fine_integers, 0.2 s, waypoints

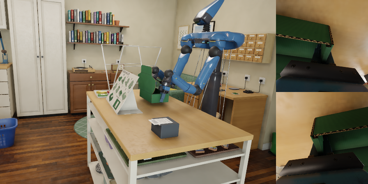R 585 -23 875, 24 1 -97, -1 100 0, 13. L 583 212 877, 26 1 -97, -1 100 1, 13. Base. Camera 1389 1654 1309, -38 -90 -22, -93 38 5
58452,-2277,87520,-130,28959,86,1298,58306,21248,87651,-148,28815,142,1295,0,0,0

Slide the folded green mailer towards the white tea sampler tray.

58367,-2281,87480,-135,28998,69,332,58236,21239,87593,-92,28793,67,329,37,-40,0
